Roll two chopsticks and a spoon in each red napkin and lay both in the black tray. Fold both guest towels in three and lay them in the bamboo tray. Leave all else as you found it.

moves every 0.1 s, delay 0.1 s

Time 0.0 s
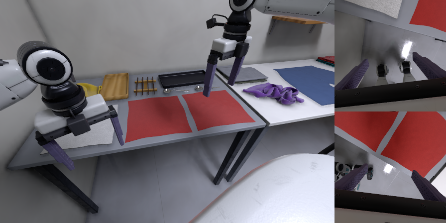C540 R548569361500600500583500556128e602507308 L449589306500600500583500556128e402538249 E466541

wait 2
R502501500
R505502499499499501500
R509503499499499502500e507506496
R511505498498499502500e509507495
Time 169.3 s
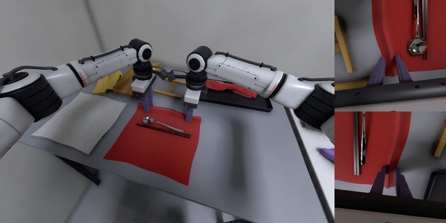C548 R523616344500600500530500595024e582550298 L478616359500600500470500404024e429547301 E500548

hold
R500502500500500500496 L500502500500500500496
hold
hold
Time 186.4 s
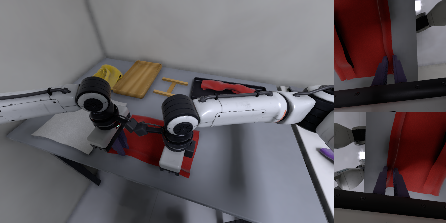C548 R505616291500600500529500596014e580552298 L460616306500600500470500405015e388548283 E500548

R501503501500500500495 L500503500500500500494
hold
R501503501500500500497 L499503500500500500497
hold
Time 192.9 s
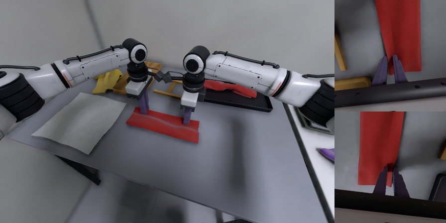C548 R520614338500600500529500596016e583548298 L474614353500600500470500405016e421545299 E500548

R501499503 L502498505
R501497505 L503496507
R502496507 L503494508
R502495507 L502492509
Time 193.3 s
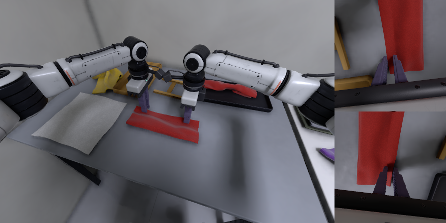C548 R520613340500600500529500596016e582547298 L475613355500600500470500405016e424544300 E500548

R502494508 L502491509
R502492508 L499489507500497500500e504490501
R501491507e497492502 L495487505500494500534
R498491504e498492501 L489486502501491501500
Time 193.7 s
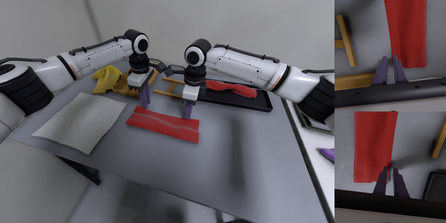C548 R521610344500600500529500596016e581545299 L475608359500600500473500404016e427540301 E500548

R495491501500500500540 L485486498500488500500
R491492495500501500540 L482486496500486500500
R487492491500501500540 L480486495500484500500
R484493489500500500540 L479485494500484500500
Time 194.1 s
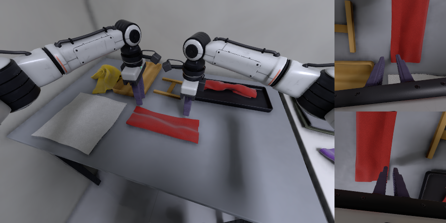C548 R519607343500600500530500595016e579543299 L470603358500600500489500401043e421539300 E500548

R482494488500499500540 L480485494500484500500
R482496488500500500526 L482487495499485500500
R482498489 L484489496499488500500
R481501489 L489493497500492500500
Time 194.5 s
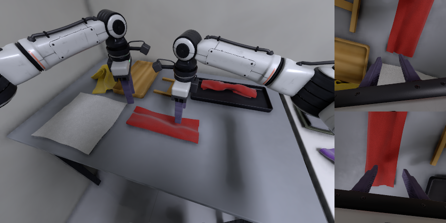C548 R512604338500600500530500595072e576543300 L461596356500600500513500401050e413536298 E500548

R480504490 L494496498500495500500
R480505490 L497498499
R481505490 L499499500
R482505490
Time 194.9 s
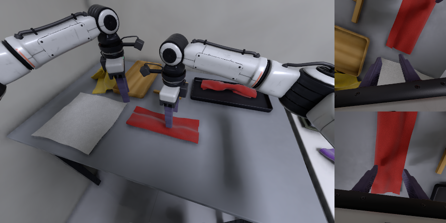C548 R503605334500600500530500595072e570544301 L457594355500600500522500402050e410536297 E500548

R484505492
R489504494e492499501
R493502496
R496500498
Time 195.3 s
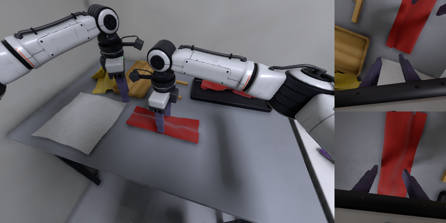C548 R496607330500600500530500595072e565544302 L457594355500600500522500402050e410536297 E500548

hold
hold
R500502500
R500503500
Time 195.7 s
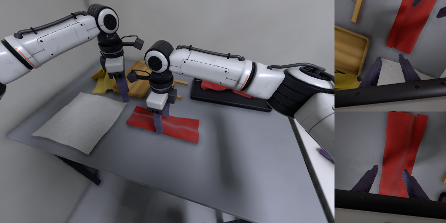C548 R495607330500600500530500595072e564544302 L457594355500600500522500402050e410536297 E500548

R500506500
R500509500
R500511500
R500512500
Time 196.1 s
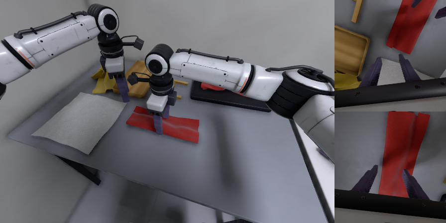C548 R495610330500600500530500595072e564546301 L457594355500600500522500402050e410536297 E500548

R500512500
R500510500
R500507500
R500504500
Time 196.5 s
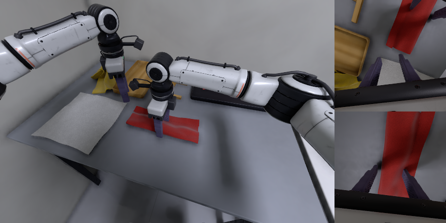C548 R495615330500600500530500595072e564548301 L457594355500600500522500402050e410536297 E500548

R500502500
hold
hold
R500500500500500500496
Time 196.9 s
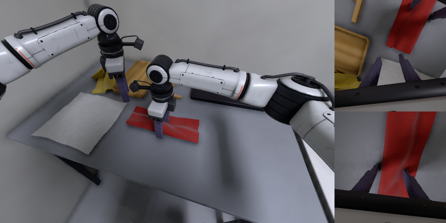C548 R495616330500600500530500595072e564549301 L457594355500600500522500402050e410536297 E500548

hold
hold
hold
R500500500500500500496
hold
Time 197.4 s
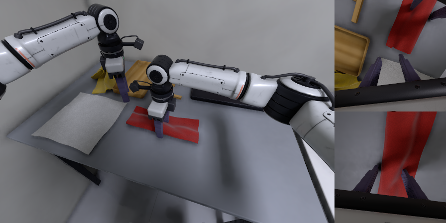C548 R495616330500600500530500595068e564549301 L457594355500600500522500402050e410536297 E500548

R500500500500500500496
hold
R500500500500500500496
hold
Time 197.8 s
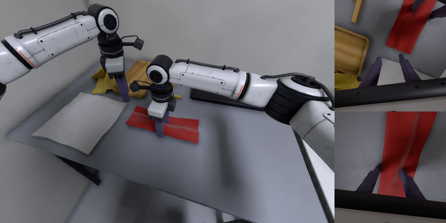C548 R495616330500600500530500595055e564549301 L457594355500600500522500402050e410536297 E500548

R500500500500500500496
hold
R500500500500500500496
hold
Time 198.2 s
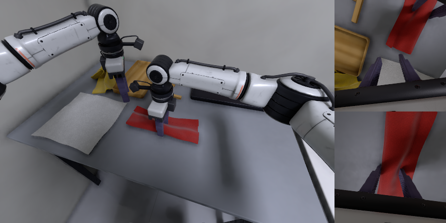C548 R495616330500600500530500595048e564549301 L457594355500600500522500402050e410536297 E500548

hold
hold
R500500500500500500496
hold
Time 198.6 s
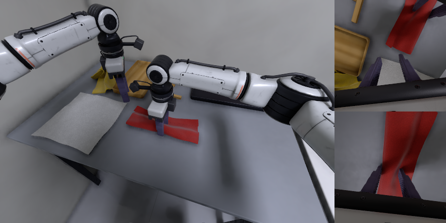C548 R495616330500600500530500595048e564549301 L457594355500600500522500402050e410536297 E500548

R500500500500500500496
hold
R500500500500500500496
hold
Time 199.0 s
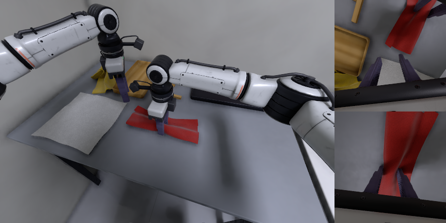C548 R495616330500600500530500595036e564549301 L457594355500600500522500402050e410536297 E500548

R500500500500500500496
hold
R500500500500500500496
hold
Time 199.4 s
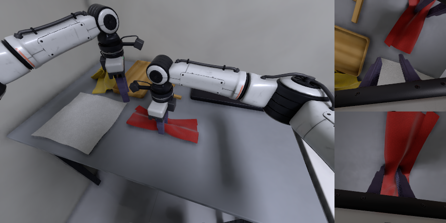C548 R495616330500600500530500595032e564549301 L457594355500600500522500402050e410536297 E500548

R500500500500500500496
hold
R500500500500500500496
hold
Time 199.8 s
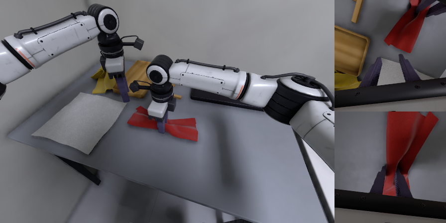C548 R495616330500600500530500595024e564549301 L457594355500600500522500402050e410536297 E500548

R500500500500500500496
hold
R500500500500500500496
hold
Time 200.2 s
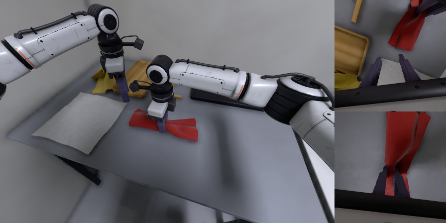C548 R495616330500600500530500595014e564549301 L457594355500600500522500402050e410536297 E500548

R500500500500500500496
hold
R500500500500500500497
R500500500500500500497
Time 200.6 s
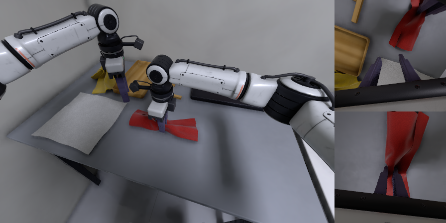C548 R495616330500600500530500595013e564549301 L457594355500600500522500402050e410536297 E500548

R500500500500500500497
R500500500500500500497
R500500500500500500506
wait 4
R500499500
R500497500
R500494500
R500492501
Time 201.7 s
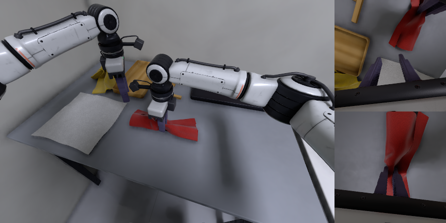C548 R495615330500600500530500595013e564549301 L457594355500600500522500402050e410536297 E500548

R501490502
R501488502
R500488501
R500488501
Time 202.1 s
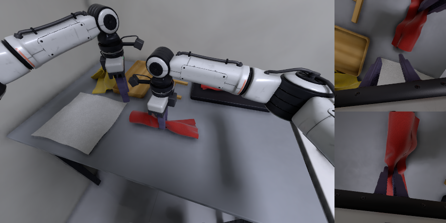C548 R495610330500600500530500595013e564546301 L457594355500600500522500402050e410536297 E500548

R501487502
R502487502
R505488502
R507488502
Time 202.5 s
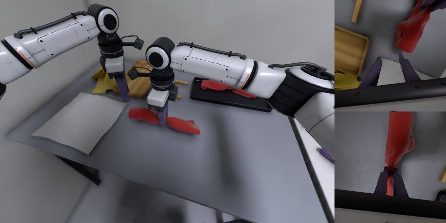C548 R496605331500600500530500595013e565544302 L457594355500600500522500402050e410536297 E500548

R510488502
R512488501
R512488501e512490499
R513488502e511492499
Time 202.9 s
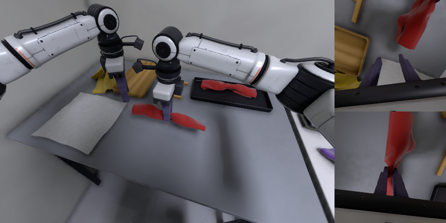C548 R501599332500600500530500595013e569540301 L457594355500600500522500402050e410536297 E500548

R513488502e510494499
R514489502
R516491500
R520493498500499500500
